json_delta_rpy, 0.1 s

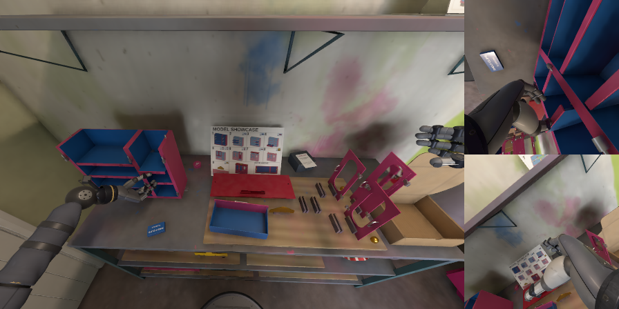R 366 -367 1386, 52 78 -33, 82 -57 -4, 96, tips 15 -12 123, 21 106 124, 4 106 125, -13 107 122, -28 104 102. L 542 363 1036, 76 -65 0, 1 0 100, 41, tips 15 -19 124, 23 -74 126, 6 -75 126, -10 -40 66, -22 -39 59. Base. Camera 133 2 1569, 73 2 -68, 3 -100 0

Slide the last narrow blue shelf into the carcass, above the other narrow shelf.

{"left": {"position": {"x": 5.5, "y": 0.3, "z": 0.9}}}
